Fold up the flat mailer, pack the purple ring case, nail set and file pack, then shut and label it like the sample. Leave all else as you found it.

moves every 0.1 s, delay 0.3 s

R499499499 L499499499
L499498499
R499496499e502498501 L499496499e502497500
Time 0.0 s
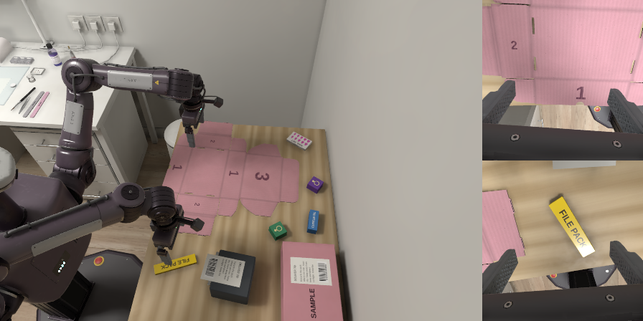C552 R455725353500600500482500402110e384643305 L463717453500600500482500402110e388650448

R499493499e502494501 L498493499e502494500
R498489499e502491501 L498489500e502490500
R498487499e502488501 L499486500e502487500
R499484500e502485502 L499483499e503484500
R499481499e502482502 L499481499e503482500
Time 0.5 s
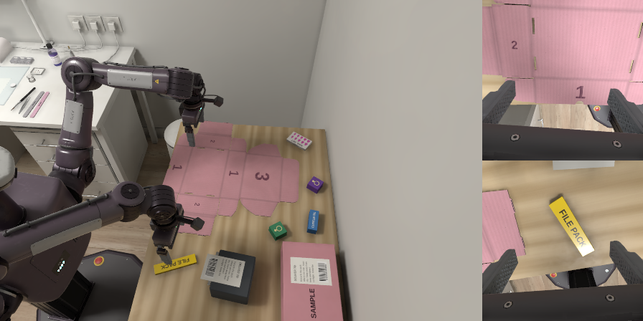C552 R455724353500600500482500402110e384641305 L463715453500600500482500402110e388648448

R499478499e501481501 L499478499e503480499
R499475499e501480501 L499475499e503479497
R499474499e500480502 L498473499e503478496
R499477499e501481502 L498477499e502479498
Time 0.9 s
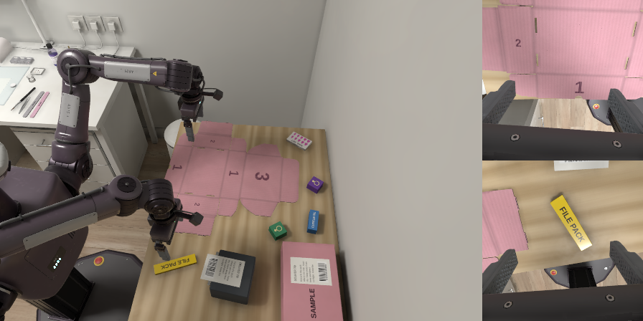C552 R455717353500600500482500402110e384634305 L463708453500600500482500402110e388641447

R499479499e502481501 L499479499e502480499
R499480500e502481501 L499479500e503480500
R499480500e502481501 L499479499e503480500
R498480499e502481501 L499479499e502480500
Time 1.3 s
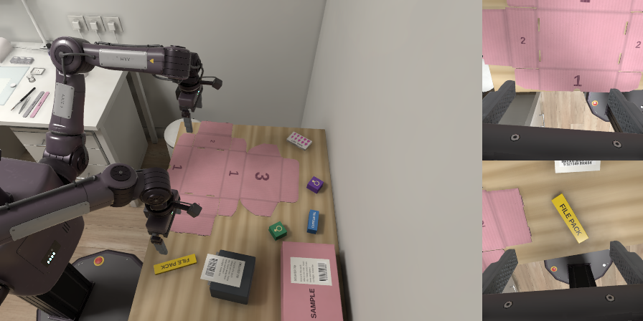C552 R455706353500600500482500402110e383625306 L463698453500600500482500402110e388631446

R498478499e502481501 L499479499e502480500
R499478499e502481501 L498478499e503480499
R499479499e502481502 L498479499e503481500
R499479499e502481502 L499478499e503480499
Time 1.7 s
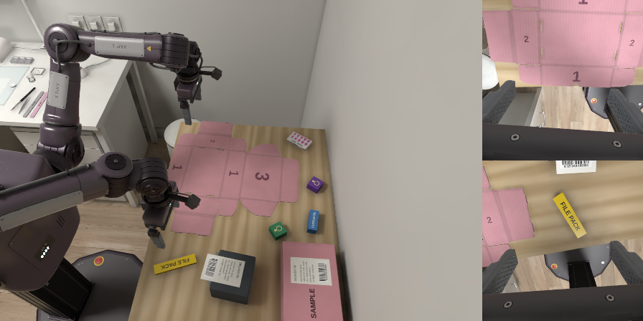C552 R455697353500600500482500402110e383616306 L463688453500600500482500402110e388622447

R499479499e502481501 L499479499e503480499
R498480499e502481501 L498480499e502481500
R498481499e502481501 L498481499e502481500
R499479499e502481502 L499478499e503480499
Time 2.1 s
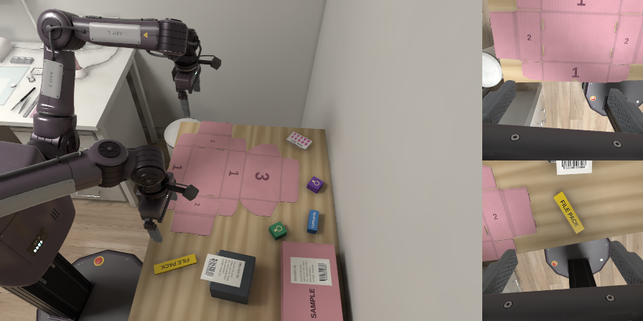C552 R455688353500600500482500402110e383607306 L463679453500600500482500402110e388613446

R499478499e502481502 L499478499e503480499
R499479499e502481502 L499479499e503480500
R498479499e502481501 L498478500e503480499
R498479499e502481501 L498479500e503480499
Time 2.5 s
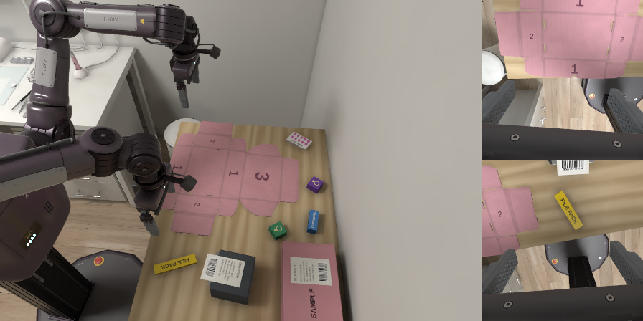C552 R455679353500600500482500402110e383598305 L463670453500600500482500402110e388604446

R499480499e503481502 L498480499e502480500
R499479499e502481502 L499478498e503480500
R498479499e502481502 L499478499e503480499
R498480499e503481501 L498480499e503481500
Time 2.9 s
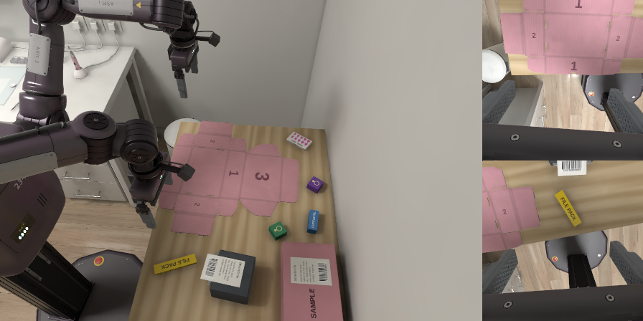C552 R455670353500600500482500402110e383589305 L463661453500600500482500402110e388595446

R499479499e503481501 L498479499e503480500
R499478499e502481502 L499478499e503479499
R498478499e502481502 L499478499e503479499
R498479499e502481502 L498479499e503480499
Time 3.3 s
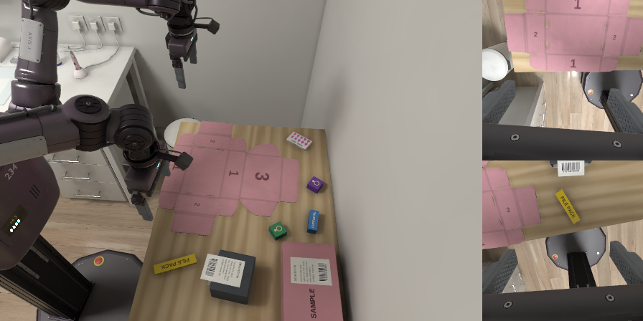C552 R455661353500600500482500402110e383579305 L463652453500600500482500402110e388586447

R499479499e502481502 L498479499e503480499
R499480499e503481502 L498479499e503480500
R498479499e503481502 L499478499e503480500
R498479499e502481502 L499479499e503480499
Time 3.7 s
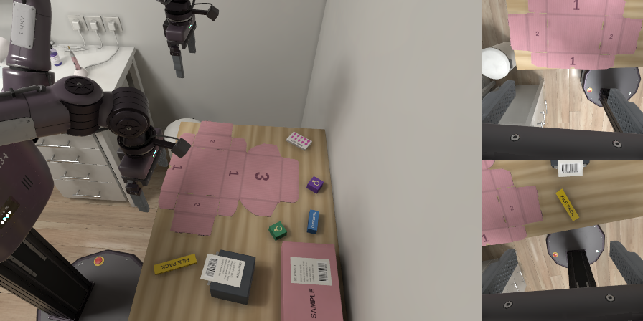C552 R455651353500600500482500402110e383570305 L463643453500600500482500402110e388577447

R498479499e502481502 L498479499e503480499
R498479499e503481502 L498479499e503480500
R498479499e503481502 L498478499e503480500
R499479499e503481502 L498479499e503480499
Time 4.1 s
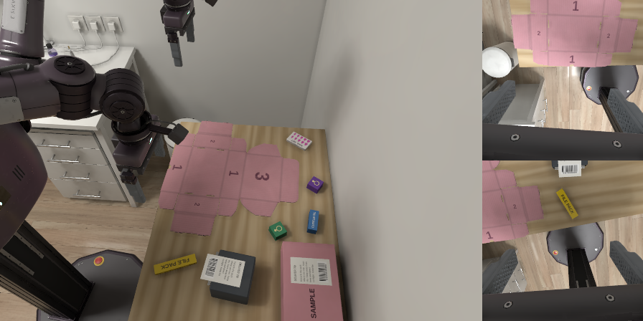C552 R455642353500600500482500402110e383561305 L464634453500600500482500402110e388567447

R499480499e503481502 L499480499e503480500
R498482499e504481502 L499482499e503481502
R498485499e504483501 L498485498e503483503
R498489499e503488502 L498488498e502488501
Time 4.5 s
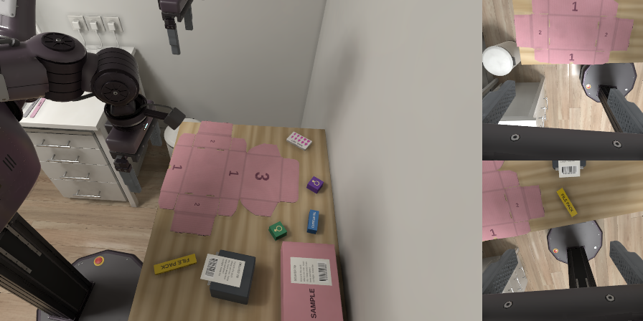C552 R455633353500600500482500402110e383552305 L463625453500600500482500402110e388558447

R498492499e502493502 L498491499e503492499
R499494499e502497502 L498494499e503496499
hold
hold
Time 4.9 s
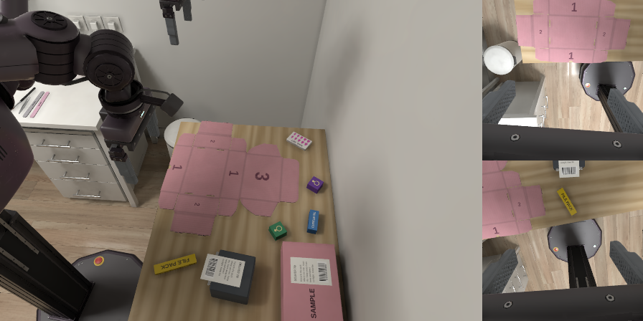C552 R455627353500600500482500402110e384544305 L463618453500600500482500402110e387551448

hold
R498495498e502498501 L498495499e503496498
R498488498e502491501 L498487499e503489498
R498481499e502484502 L498480499e504482498
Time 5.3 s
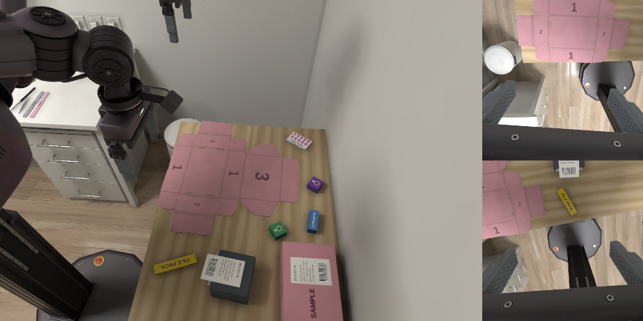C552 R455625353500600500482500402110e384543305 L463617453500600500482500402110e387550448

R498476499e501481502 L498475499e504479497
R498474499e501481502 L498474499e504478496
R498476499e502481502 L498477499e504479498
R498483499e504482502 L499483499e503482502
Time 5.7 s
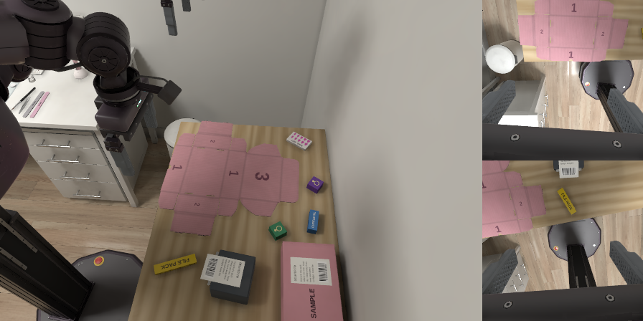C552 R455619353500600500482500402110e383538305 L463611453500600500482500402110e387545447

R499492499e505488502 L499491499e503489504
Le503496502
hold
hold
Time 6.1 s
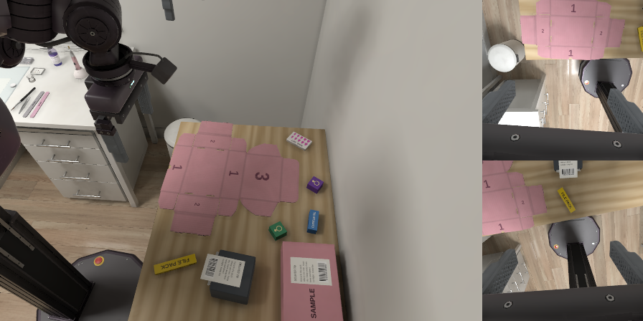C552 R455611353500600500482500402110e383529305 L463603453500600500482500402110e388536447

hold
hold
hold
L498501500500501500500
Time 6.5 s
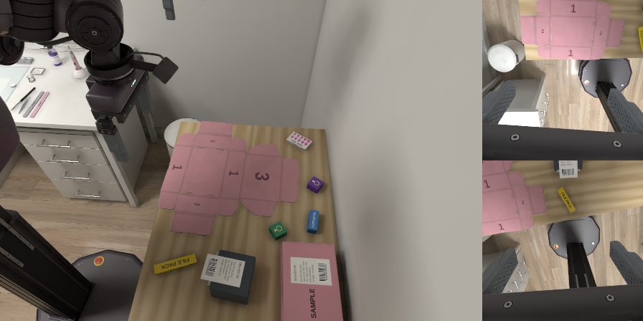C552 R455611353500600500482500402110e384528305 L464602453500600500482500402110e388535448

L499504501499502499500
L499506503498503499500
L499508504498504498500
L500510504498506498500
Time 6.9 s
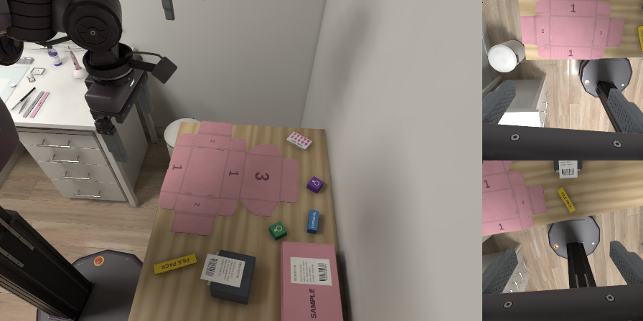C552 R455611353500600500482500402110e384528305 L463603453500600500481500402110e387535448

L500513504497507497500
L500517504497508497500
L501520503496509496500
L503522501495510495500e500521520
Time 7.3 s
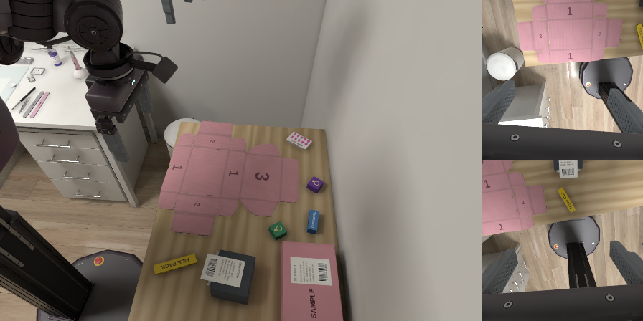C552 R455611353500600500482500402110e384528305 L464607456502600496474497404110e386538452

L505524498495511495500e500524521
L506526495495513494500e500525520
L508528491494514492500e499527521
L509530486493514491500e500530520
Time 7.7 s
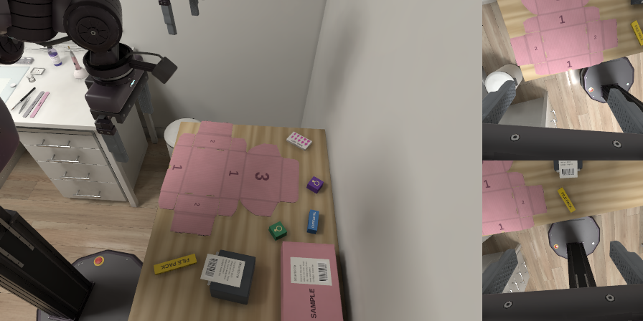C552 R455611353500600500482500402110e384528305 L465616457507599490462493408110e384545460

L511530480493515490500e501534519
L513529473493516488500e503537518
L515527466493516487500e504539516
L517525459492517485500e506543514
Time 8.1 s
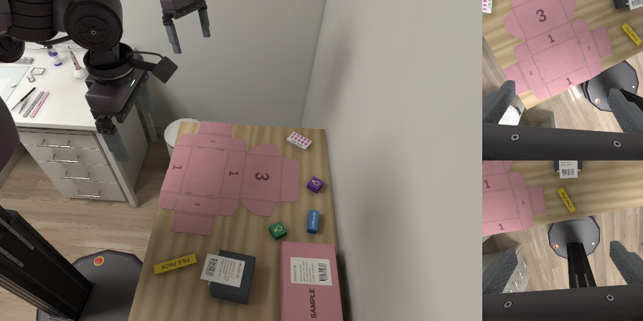C552 R455611353500600500482500402110e384528305 L470631452515596476440490421110e383557469

L518523452492517484500e509545511
L519519446492515483500e511545507
L520518442493514481500e514548502
L522519441496511480500
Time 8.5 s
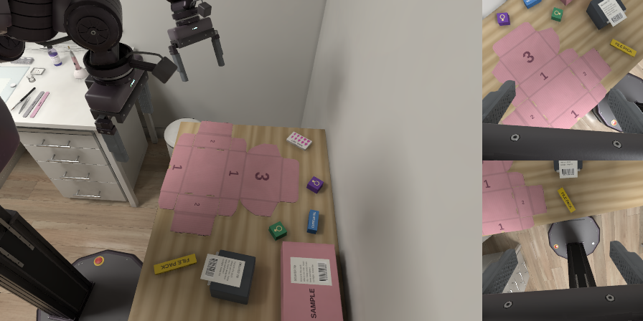C552 R455611353500600500482500402110e384528305 L478643437527588460420497440110e384575477

L523523445499506480500e517549495
L522529457503499483500e515544492
L520532470506494486500e514539490
L517534481508490489500
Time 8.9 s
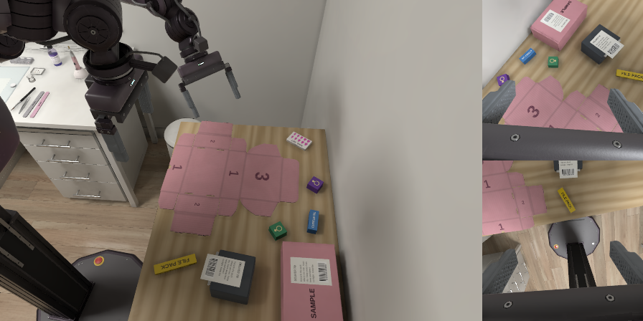C552 R455611353500600500482500402110e384528305 L489652412541574447412517456110e390596478

L515533489508487492500
L515529493508484494500e509539483
L517523495506482495500e508544478
L517516495503482496500e505546474
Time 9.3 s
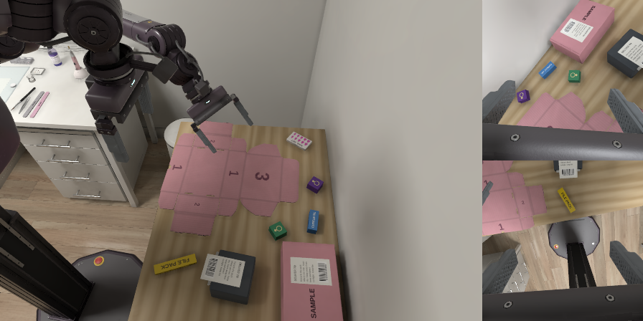C552 R455611353500600500482500402110e384528305 L497665400558569456420536452110e396613474

L515512497501482499500e503545470
L512510501500482501500e501542468
L507513504499482503500e498540467
L501518506498483506500e495537465
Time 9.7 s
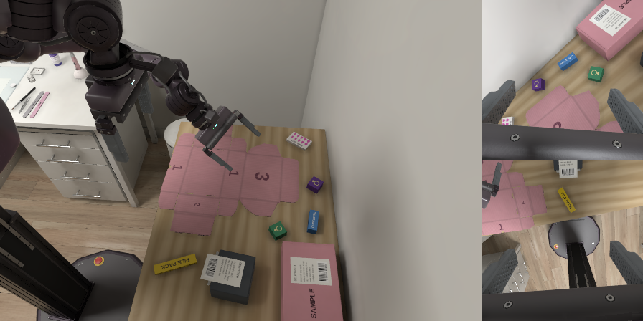C552 R455611353500600500482500402110e384528305 L506676397572567481440546435110e399631465

L496522507497483508500e493533463
L490526507497483511500e492529463
L485530506498485513500e492526463
L482531504498486514500e492522464
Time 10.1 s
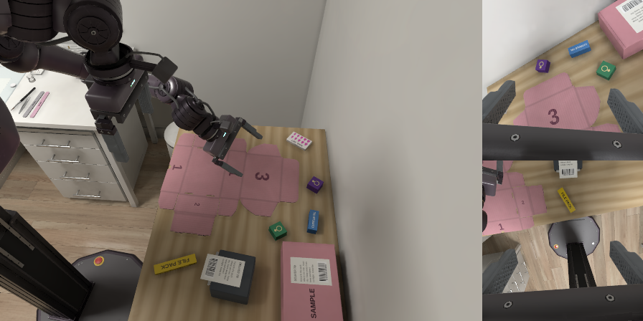C552 R455611353500600500482500402110e384528305 L509683399570572498456541420110e398649451

L479532501497487515500e493518464
R498499499 L480531497497490515500e496514464
L481529492497492515500e499511465
L482527487496494515500e502508466
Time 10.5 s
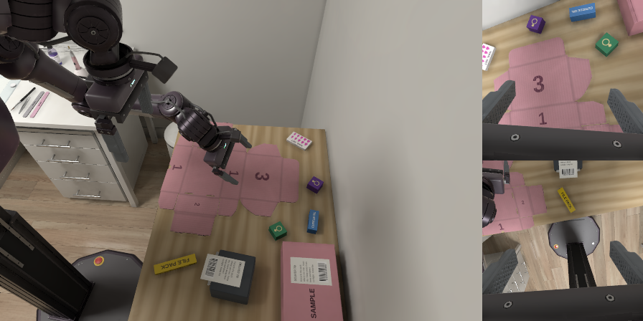C552 R455611353500600500482500402110e384528305 L503697401553585509468529410110e394661434

L483524481495496515500e505504467
L486520476495498514500e507502468
L487517473495500513500
L488514472495501512500
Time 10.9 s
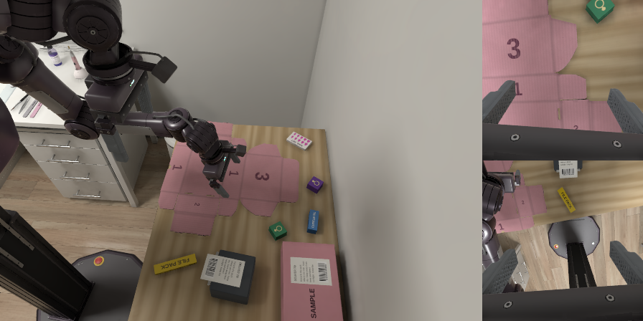C552 R455611353500600500482500402110e384528305 L496709398533594508473518405110e392666418

L490510471495502510500
L491507472494502509500
L491506474495503508500
L492504477496503506500
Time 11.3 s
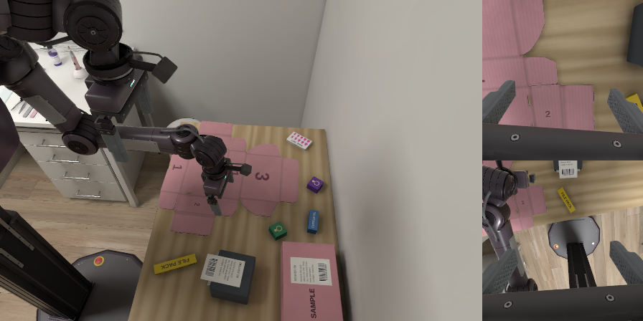C552 R455611353500600500482500402110e384528306 L490718385511599499471503404110e395666405

L493502480497502505500
L494501485497502504500e502497489
L495500490
L496499494499501501500
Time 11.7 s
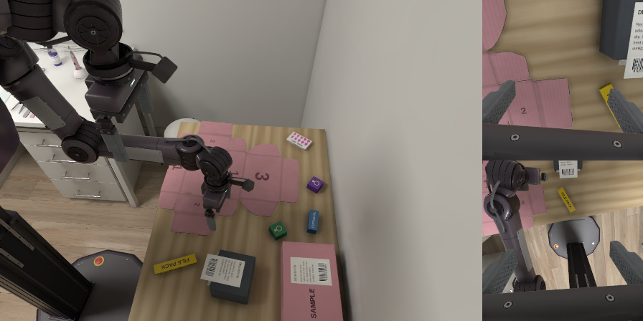C552 R455611353500600500482500402110e384528306 L487720375501600492468493406110e398665397

hold
hold
hold
hold
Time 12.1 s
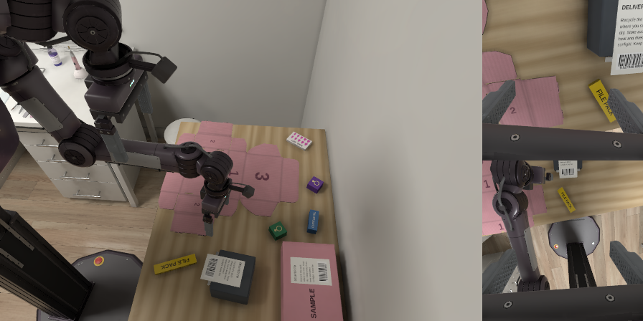C552 R455611353500600500482500402110e384528306 L485721370496599489466488407110e398664393

hold
L498498499
hold
hold
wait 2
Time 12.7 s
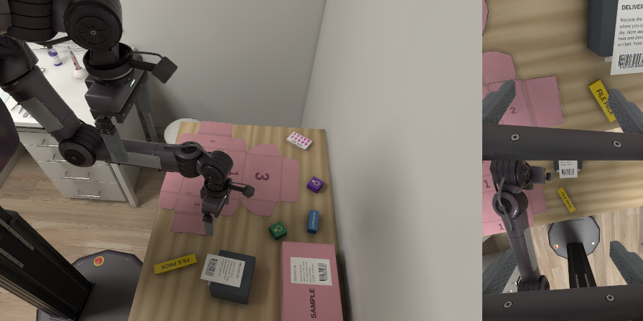C552 R455611353500600500482500402110e384528306 L485721370496599489466488407110e398664393

R498500500
R498502502502501500500
R498505505503502500500
R499507508504503500500
R498509511505503501500
R498511513506504501500
R497512516508506501500
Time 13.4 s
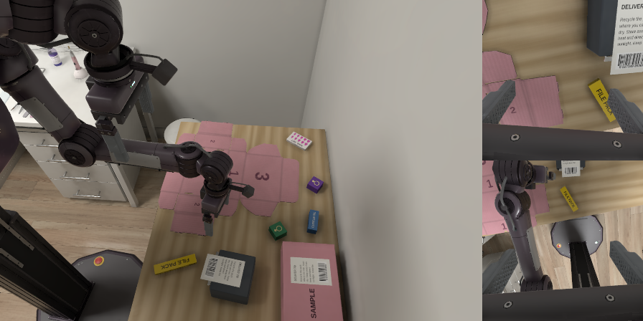C552 R455612354500600502481502402110e385528304 L485721370496599489466488407110e398664393

R496512520509507501500e515509490
R495513523511508502500e516510490
R494513525512509503500 L498499500
R494511527514511504500
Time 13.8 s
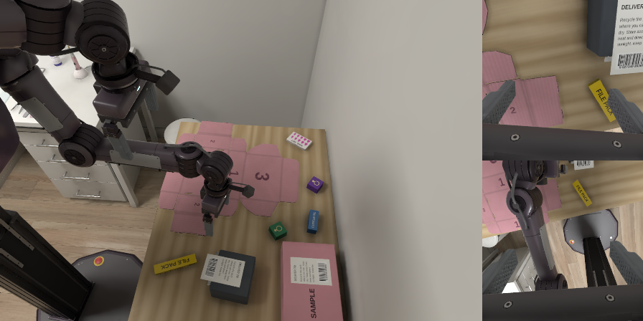C552 R455617361498599511474511404110e390531301 L485721370496599489466488407110e398664393

R494509530516513505500
R493506532517514507500
R493502533518516509500e521522482
R494498533519518510500
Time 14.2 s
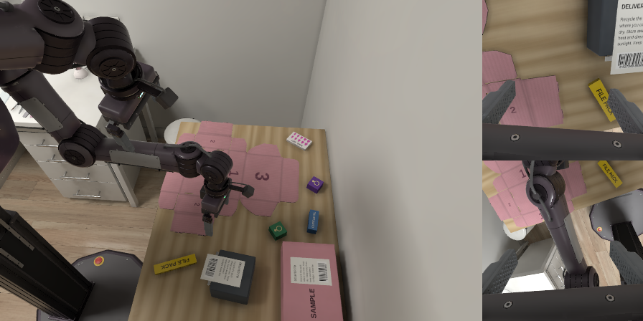C552 R453623372497596529459526412110e398536295 L485721371496599489466488407110e398664393

R494493533521520512500
R497487531522522515500
R501482528523523518500
R505478524525524520500
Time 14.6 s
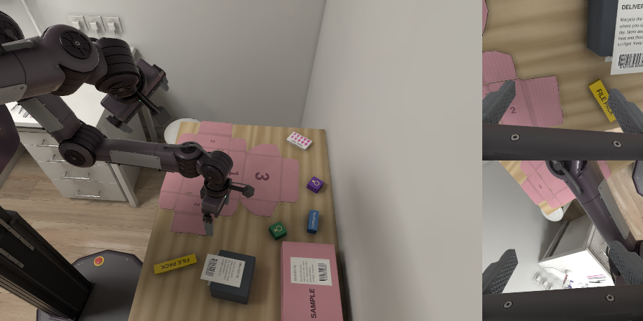C552 R451624385495586552439538431110e407545287 L485721371496599489466488407110e398664393

R510474518526526523500
R516471510526527526500
R522469502527527528500
R527470492529528531500
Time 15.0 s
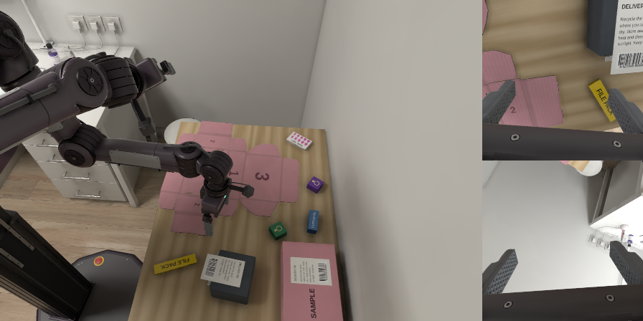C552 R452617400501558581409534476110e415560276 L485721371496599489466488407110e398664393

R533473484530528533500
R531481485529525534500e501549486
R520492498526521536500e505550501
R510499511524518539500e507552516 Le504498501
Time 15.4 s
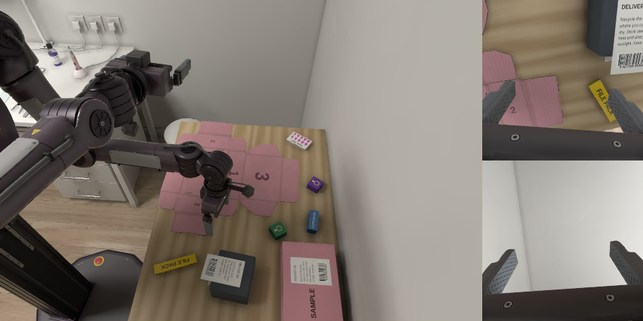C552 R462604402521525595403490524110e419579266 L485721371496599489466488407110e398664393

R507501516524517540500e505553522
R508503511525517540500e501550525
R510507503526517541500e496550525
R513509495527518542500e491550526
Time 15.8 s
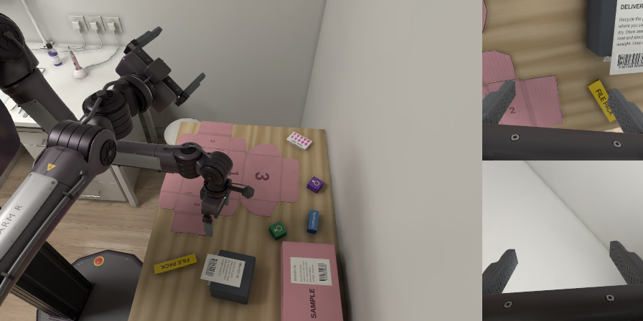C552 R472600400544507589438430536110e420601265 L485721370496599489466489407110e398665393

R515513488528519542500e487548527
R515519483528521542500e483546527
R514525478528522542500e479543528
R513532474527523541500e475540528
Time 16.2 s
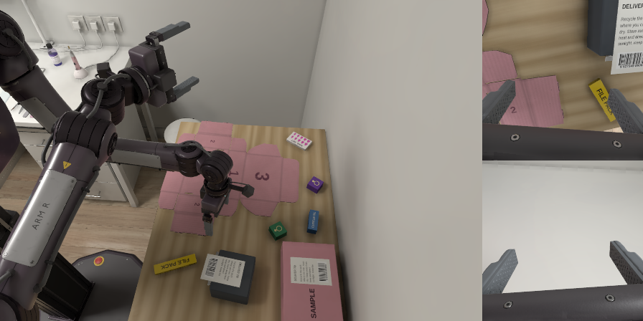C552 R478602402563509577503400509110e419623277 L485721371496599489466488407110e398664393

R510539470526525541500e472537529
R507547465526527541500e470533528
R511556453527531542500e468529522
R517568435529538542500e467526512
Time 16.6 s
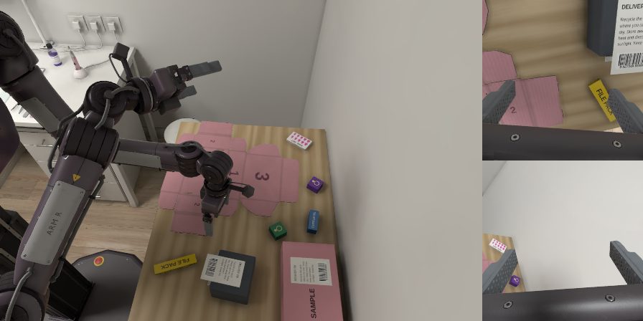C552 R484612394575522563552422466110e409642289 L485721371496599489466488407110e398664393

R517580419530545540500e467524503
R508593406525548538500e465522496
R493605398508538533500e465519491
R480598405491517525500e470514487
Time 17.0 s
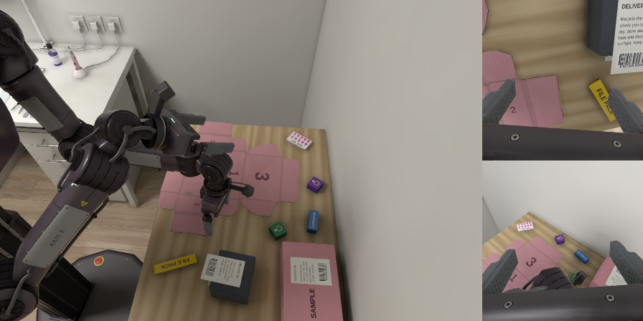C552 R491639372574554540550495414110e394656298 L485720371496599489466488407110e398664393

R474579421484501519500e477509487
R471564433483494517500e482505488
R468556440485492516500e484504488
R465551444488492516500e485504488
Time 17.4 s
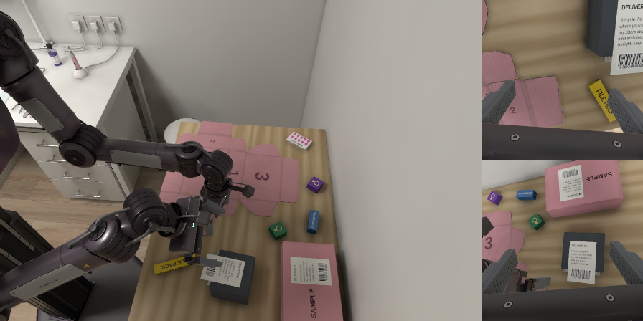C552 R491678335558580515495522403110e378665295 L485721370496599489466488407110e398664393

R462546448490492516500e486503489
R460541452492492515500e486502491
R459536455494494515500e486502493
R461526463498501514500
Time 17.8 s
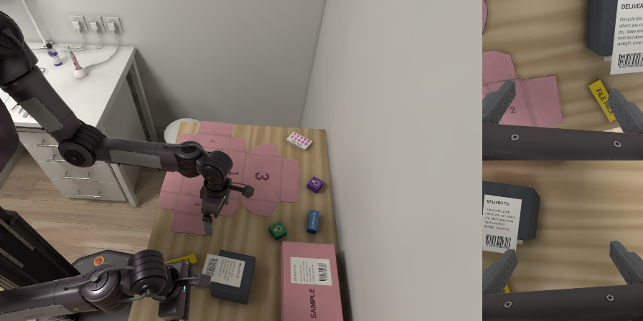C552 R476709303531595498502497400110e369668290 L485721371496599489466488407110e398664393

R473511477503509509500
R487497493507516504500
R496490503509519501500
R498490505508518501500
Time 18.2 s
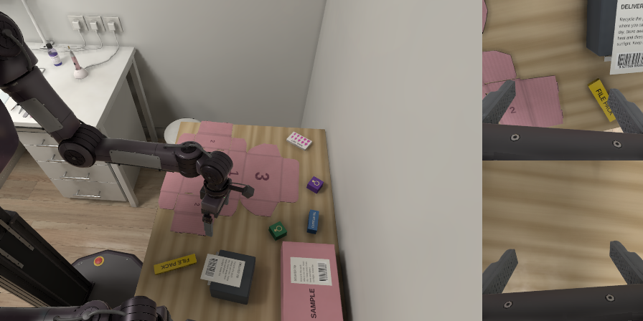C552 R460725285511599491512490401110e362669288 L485721370496599489466489407110e398664393

R498491505507516501500
R497493504506513501500
R497494503505511501500
R497496502504508500500
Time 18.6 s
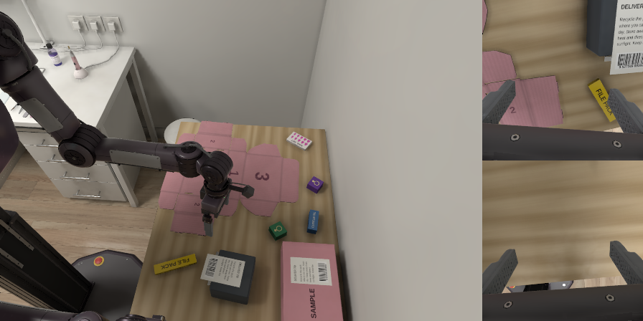C552 R455723282504600502485503401110e362669295 L485721370496599489466488407110e398664393

R498497502502505500500
R498498501501503500500
R499499500
hold
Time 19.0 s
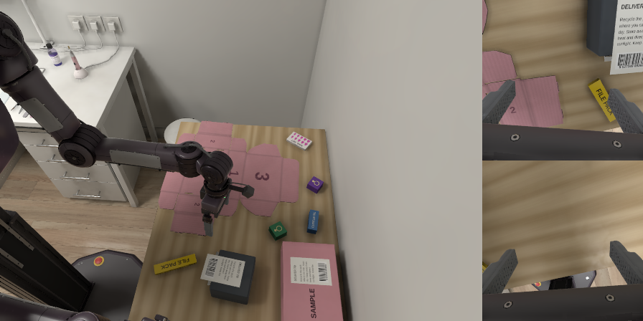C552 R454721283504600509469510405110e363669300 L485720370496599489466489407110e398664393

hold
hold
hold
hold
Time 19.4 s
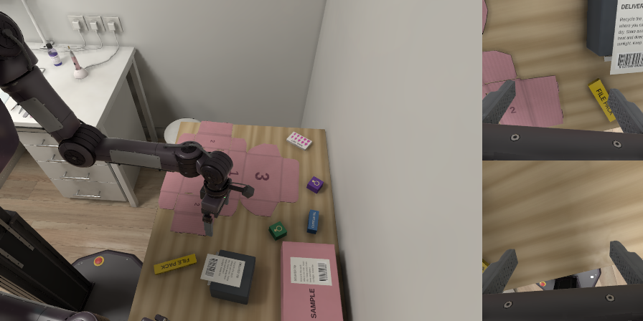C552 R454721283504599511466511407110e363669300 L485721370496599489466489407110e398664393

R498498500
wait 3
B501503501
B502511504
B504521508
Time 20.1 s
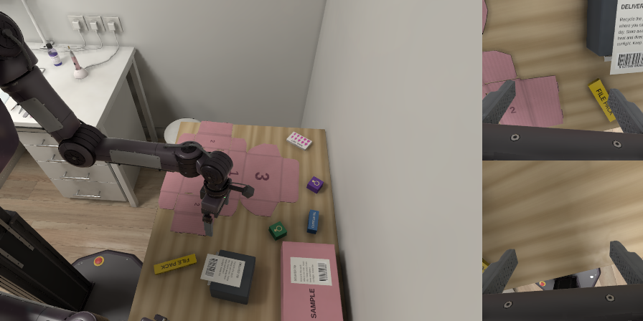C552 R453720283504599511466511407110e363669300 L485721370496599489466489407110e398664393

B506530512
B507538516
B508546518
B509552520
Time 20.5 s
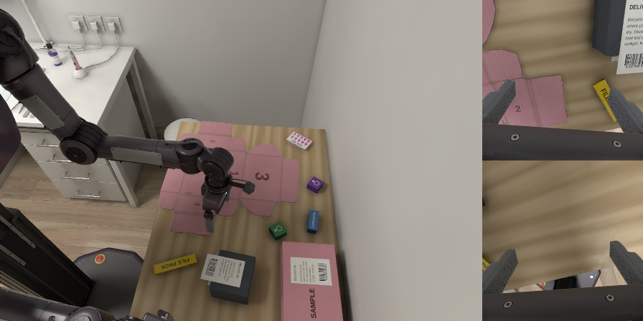C552 R455721287504599511467512406110e365669305 L486720375496599490467489406110e400664398

B510556522
B510559524
B510561524
B510561524
